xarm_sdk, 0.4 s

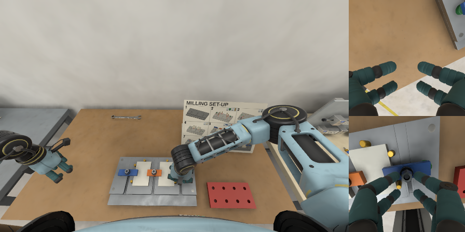R 263 -26 85, 0 0 -100, -16 -99 0, 23, tips 19 -20 131, 19 20 131, -19 20 131, -19 -20 131. L 273 450 161, 0 1 -100, -58 -82 -1, 29, tips 19 23 109, 19 -23 109, -19 -23 109, -19 23 109. Base. Head 0 50. Camera 130 2 669, 65 0 -76, 0 -100 0
right.set_servo_cartesian([262.9, -26.2, 84.8, -179.8, 0.0, -9.4])
right.set_gripper_position(177)
right.move_thumb(18.6, -19.6, 131.4)
right.move_index(18.6, 19.8, 130.9)
right.move_middle(-18.6, 20.0, 130.9)
right.move_ring(-18.6, -19.7, 131.2)
left.set_servo_cartesian([273.2, 450.5, 161.4, -179.6, 0.0, -35.2])
left.set_gripper_position(221)
left.move_thumb(18.6, 22.7, 108.6)
left.move_index(18.6, -22.6, 108.7)
left.move_middle(-18.6, -22.9, 108.9)
left.move_ring(-18.6, 23.5, 109.0)
base.move(0.0, 0.0, 0.0)
head.move(-0.1, 49.7)

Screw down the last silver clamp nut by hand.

right.set_servo_cartesian([262.8, -26.3, 84.9, -179.9, 0.0, -9.5])
right.set_gripper_position(0)
right.move_thumb(18.6, -12.4, 131.4)
right.move_index(18.6, 12.8, 130.9)
right.move_middle(-18.6, 13.0, 130.9)
right.move_ring(-18.6, -12.8, 131.2)
left.set_gripper_position(225)
left.move_thumb(18.6, 23.4, 108.5)
left.move_index(18.6, -23.3, 108.7)
left.move_middle(-18.6, -22.7, 109.0)
left.move_ring(-18.6, 23.9, 108.5)
base.move(0.0, 0.1, 0.0)
